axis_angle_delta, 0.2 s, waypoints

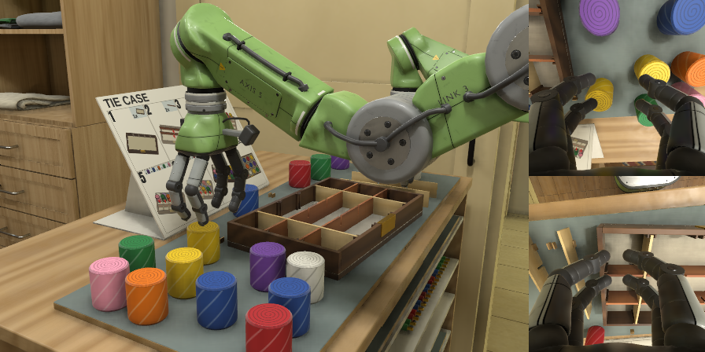R 405 -250 95, 1 2 -100, 6 100 2, 15, tips 18 -15 147, 18 15 147, -18 15 147, -18 -15 147. L 578 171 125, 0 -1 -100, 11 99 -1, 52, tips 18 34 147, 18 -34 147, -18 -34 147, -18 34 147. Base. Camera 129 771 386, 49 -83 -27, -86 -51 0

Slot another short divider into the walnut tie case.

right position: -0.7 -5.2 -0.2; rotation: -0.32 0.11 0.94 2.1; gripper: 1.5; thumb: 0.0 0.0 -0.1; index: 0.0 0.0 0.0; middle: 0.0 0.0 0.0; ring: 0.0 0.0 -0.1
left position: 0.0 0.0 0.0; gripper: 5.2; thumb: 0.0 -0.1 0.1; index: 0.0 0.0 0.0; middle: 0.0 0.0 0.0; ring: 0.0 0.0 0.0
base: 0.0 0.0 0.0
